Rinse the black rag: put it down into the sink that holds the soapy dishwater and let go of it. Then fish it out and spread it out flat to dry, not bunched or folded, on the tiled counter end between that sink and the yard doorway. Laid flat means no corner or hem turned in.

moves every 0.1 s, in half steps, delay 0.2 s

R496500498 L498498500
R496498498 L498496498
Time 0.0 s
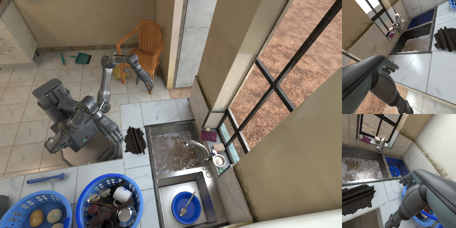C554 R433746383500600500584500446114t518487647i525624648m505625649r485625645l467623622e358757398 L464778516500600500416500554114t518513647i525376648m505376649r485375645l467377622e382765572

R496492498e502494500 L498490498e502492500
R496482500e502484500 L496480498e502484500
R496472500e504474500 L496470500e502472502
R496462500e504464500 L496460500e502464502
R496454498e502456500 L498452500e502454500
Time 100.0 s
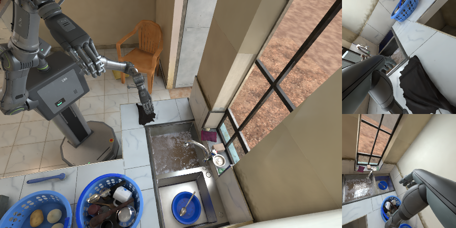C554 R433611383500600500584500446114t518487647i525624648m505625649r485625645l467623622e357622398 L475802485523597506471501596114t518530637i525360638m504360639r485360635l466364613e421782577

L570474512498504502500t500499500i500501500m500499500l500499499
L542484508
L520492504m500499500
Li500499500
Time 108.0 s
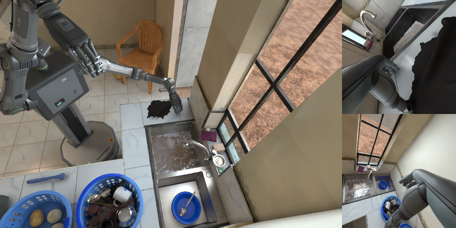C554 R433611383500600500584500446114t518487647i525624648m505625649r485625645l467623622e357622399 L538821498524597506469502595105t521508648i525383649m505386649r485391644l467389628e443778554

hold
L512512506
hold
R498502500
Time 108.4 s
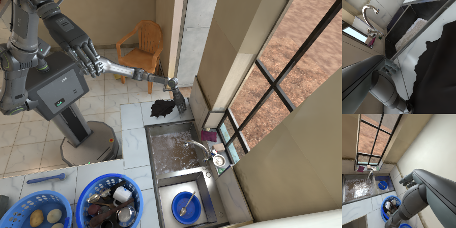C554 R433611383500600500584500446114t518487647i525624648m505625649r485625645l467623622e357622399 L545821500524597506469502595105t521508648i525383649m504386649r485391644l467389628e448774548

hold
L498498500500500500500
L498488502498502498500
L498474504
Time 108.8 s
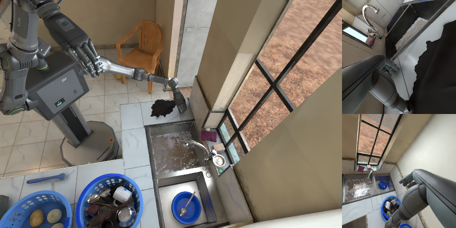C554 R433611383500600500584500446114t518487647i525624648m505625649r485625645l467623622e357622399 L545821500525597507468502595105t520508648i525384649m504386649r485391644l467389628e448774548

L498446504t499499500i500499500m500497500r500492500l500494497
L494420500i500499500
L488402498498502504500
L478398496496504510500
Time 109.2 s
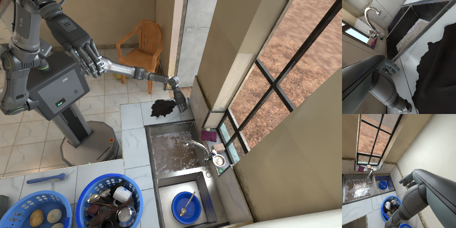C554 R434611384500600500584500446114t518487647i525624648m505625649r485625645l467623622e357622399 L546817500525597506469503595102t518504648i525384649m504385649r485387645l468388628e448773550

L468400492494506520500
L458406490492508526500
L460420490492508524500
L466440492494506520500
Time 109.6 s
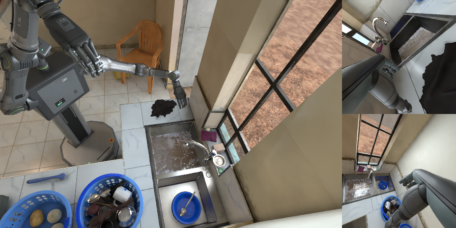C554 R433611383500600500584500446114t518487647i525624648m505625649r485625645l467623622e357622398 L542801499519598503471503596103t518504648i525384649m504384649r485383644l468387627e451766553

L478462494
hold
L494492498500500504500
L496496500
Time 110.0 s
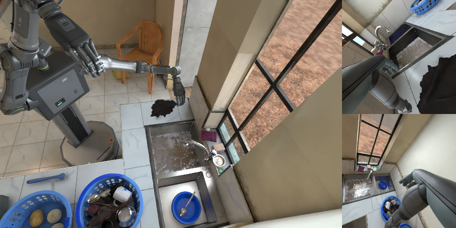C554 R433611383500600500584500446114t518487647i525624648m505625649r485625645l467623622e357622398 L537791498509600499474503597103t518504648i525384649m504384649r485383644l468387627e454760554

hold
hold
hold
L488500498502494500500t500502500i500498500m500498500r500498500l499494498
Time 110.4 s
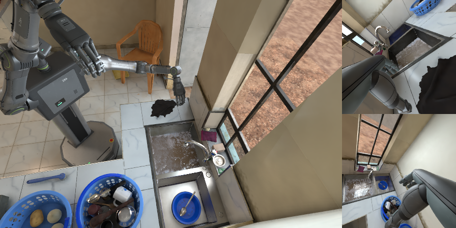C554 R433611383500600500584500446114t518487647i525624648m505625649r485625645l467623622e357622398 L537791498508600499474503597103t518504648i525384649m504384649r485383644l468387627e454759554

L476504494504486500500t500506499i500495500m500495500r500494500l499493497
L460508490508478500500t500509499i500494500m500492500r500492500l499491495
L446512488510470500500t500510497i500491497m500490498r500490498l499491495
L438512486512466500500t500512495i500490495m500489496r500490496l500492495
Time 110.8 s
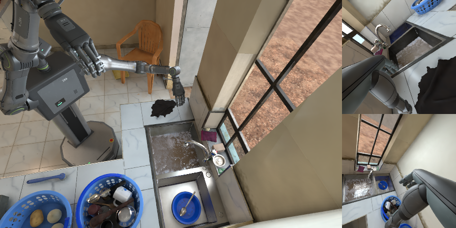C554 R433611383500600500584500446114t518487647i525624648m505625649r485625645l467623622e357622399 L535792497508600501470501595111t518508648i525380649m504380649r485379645l467381625e453760555

L436514484514464500500t500511494i500488493m500489494r500490494l499488492
L436514484514462502500t500512493i500488492m500489492r500491494l500491493
L436516484514462502500t500510494i500489492m500489492r500492494l499488491
L436516484512462502500t501509494i500491494m500491494r500491493l500492493
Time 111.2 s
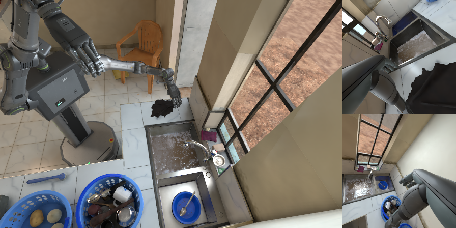C554 R433611383500600500584500446114t518487647i525624648m505625649r485625645l467623622e357622398 L525794496507599510451494587114t518523642i525367643m504367644r485367640l467371618e448766560

L436516484512462502500t499505496r500493495
L436516484514462502500t500502498l499495496
L436514486514462502500
L436514484514462502500
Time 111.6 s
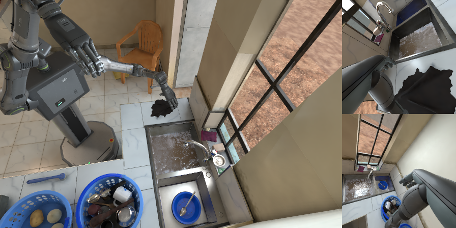C554 R433611383500600500584500446114t518487647i525624648m505625649r485625645l467623622e357622398 L515798493502598518433488573114t518533636i525357636m504356637r485357632l468364613e444772560

L436514486514462502500l499497497
L438516486514464502500
L440518486514464502500
L446522488514468502500
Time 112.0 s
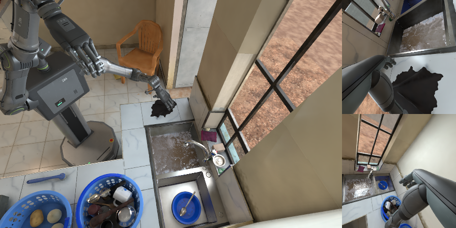C554 R433611383500600500584500446114t518487647i525624648m505625649r485625645l467623622e357622399 L504800491497597525419483556114t518533636i525357636m504356637r485356632l467361610e440781554

L454526488512474502500
L466534492510482502500
L476542494506488502500
L486544498
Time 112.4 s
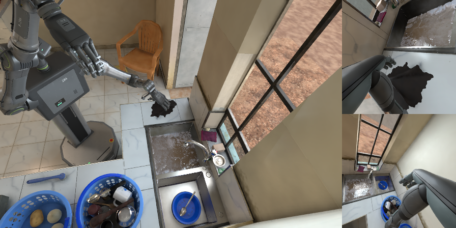C554 R433611383500600500584500446114t518487647i525624648m505625649r485625645l467623622e357622399 L496804490491595530410479539114t518533636i525357636m504356637r485356632l467361610e437790544

L492540498
L496526498
L498514500
hold
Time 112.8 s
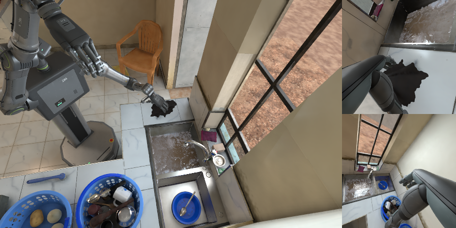C554 R433611383500600500584500446114t518487647i525624648m505625649r485625645l467623622e357622399 L494812489489594531409478535114t518533636i525357636m504356637r485356632l467361610e432796540

hold
hold
L496504500502500498500
L494514498504500498500
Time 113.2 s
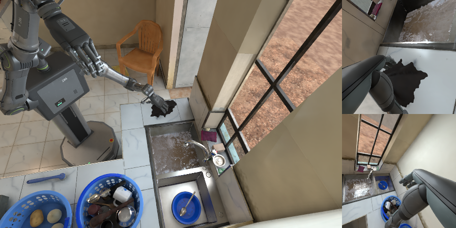C554 R433611383500600500584500446114t518487647i525624648m505625649r485625645l467623622e357622399 L494813489489594532409478535114t518533636i525357636m504356637r485356632l467361610e431798540

L494520498506500496500
L494524498506502496500
L496522500506502496500
L494522500504502496500
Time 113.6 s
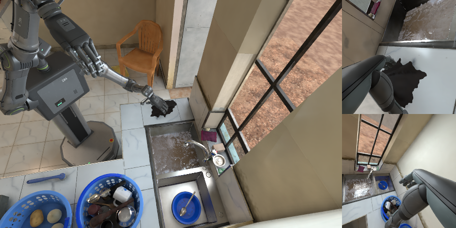C554 R433611383500600500584500446114t518487647i525624648m505625649r485625645l467623622e357622399 L493815489490594534409478534114t518533636i525357636m504356637r485356632l467361610e429799538

hold
L496506500
hold
hold
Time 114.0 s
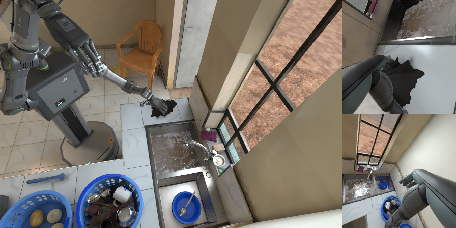C554 R433611383500600500584500446114t518487647i525624648m505625649r485625645l467623622e357622399 L493819489492593536409479534114t518533636i525357636m504356637r485356632l467361610e426802536

hold
L498500498
L498502500
L498502500
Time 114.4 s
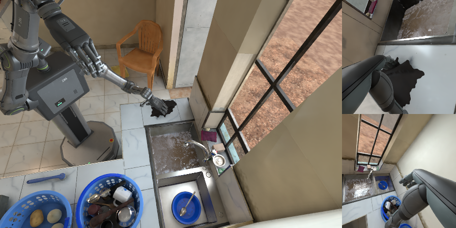C554 R433611383500600500584500446114t518487647i525624648m505625649r485625645l467623622e357622399 L493819489492593536409479535114t518533636i525357636m504356637r485356632l467361610e425803536

L498502500
hold
hold
L498500498
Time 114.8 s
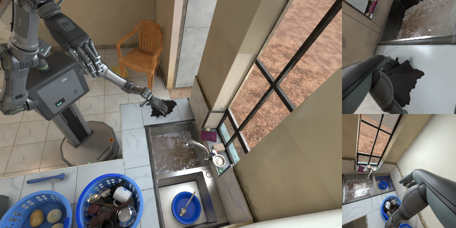C554 R433611383500600500584500446114t518487647i525624648m505625649r485625645l467623622e357622399 L493820489493593536408480535114t518533636i525357636m504356637r485356632l467361610e425803536

L506502490502496502500
L516502482502494502500i500500499
L526502474502490502500
L530502470502490502500
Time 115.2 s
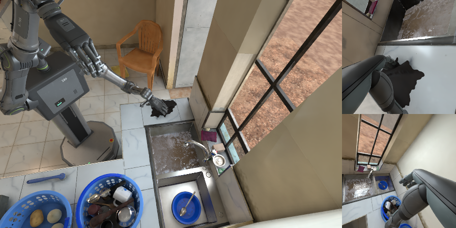C554 R433611383500600500584500446114t518487647i525624648m505625649r485625645l467623622e357622399 L494820488493593535408480534114t518533636i524357636m504356637r485356632l467361610e425803536

L532502470502490502500i502499500
L532502470502490502500
L534502472502490502500i503499500
L536504474502488502500
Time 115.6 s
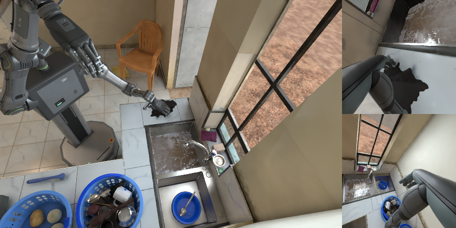C554 R433611383500600500584500446114t518487647i525624648m505625649r485625645l467623622e357622399 L499820484491593535406480529114t518533636i523357635m504356637r485356632l467361610e428803528

L536504474500488502500i503499500
L536504476500490502500i503499500
L536504478502490502500
L532502482502492502500
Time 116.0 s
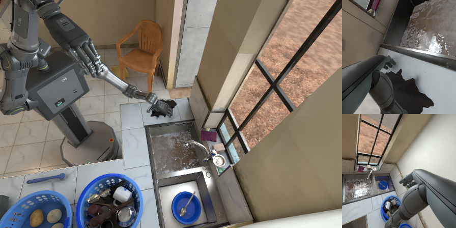C554 R433611383500600500584500446114t518487647i525624648m505625649r485625645l467623622e357622399 L505820479489593534405480522114t518533636i524357635m504356637r485356632l467361610e432801521

L522502488i503499501
hold
hold
Li503500500
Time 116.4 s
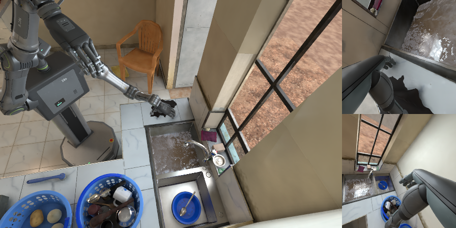C554 R433611383500600500584500446114t518487647i525624648m505625649r485625645l467623622e357622399 L510820476488593534404480518114t518533636i525356636m504356637r485356632l467361610e435798516

L498504500502498504500
hold
hold
hold
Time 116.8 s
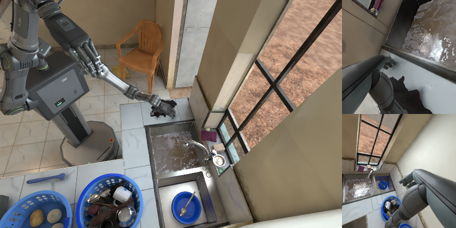C554 R433611383500600500584500446114t518487647i525624648m505625649r485625645l467623622e357622399 L511820476488593534404481518114t518533636i525357636m504356637r485356632l467361610e435798516

L498484500500500504500i503500499
L498466502500502504500
L494444512496506506500i501500500
L488434524492512506500i498500500
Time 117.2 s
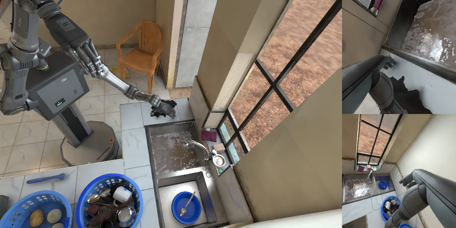C554 R433611383500600500584500446114t518487647i525624648m505625649r485625645l467623622e357622399 L510819476487593534404480518114t518533636i527357635m504356637r485356632l467361610e435798516

L482444542488518508500i497500500
L476464554482524510500
L474482562480528512500i499500500
L472490564478530512500
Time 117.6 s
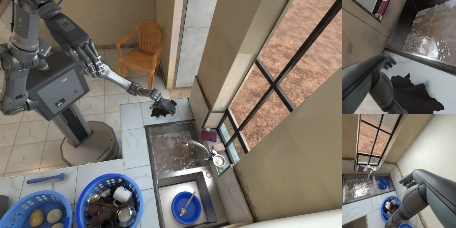C554 R433611383500600500584500446114t518487647i525624648m505625649r485625645l467623622e357622399 L509810480486594531406478526114t518533636i526357635m504356637r485356632l466361610e440793523

L472492564478530512500
L472494564478528512500
L472498560478526512500
L474502554480524510500
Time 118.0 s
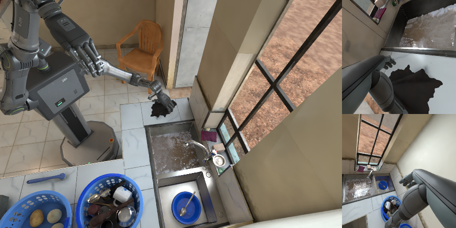C554 R433611384500600500584500446114t518487647i525624648m505625649r485625645l467623622e357622399 L505809491485596522414476544114t518533636i525357635m504356637r485356632l466361610e439787545

L480512544482518508500
L484522534486514506500
L488534522490508504500
L492542512
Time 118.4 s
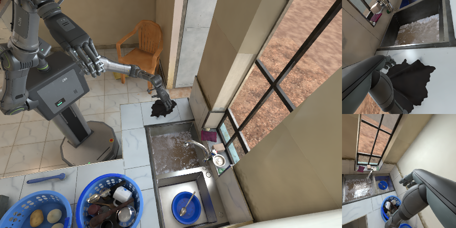C554 R433611383500600500584500446114t518487647i525624648m505625649r485625645l467623622e357622398 L501810499482597514422477558114t518533636i525357635m504356637r485356632l466361610e436779563

L494544504498502502500
L496540500
L498526500
hold
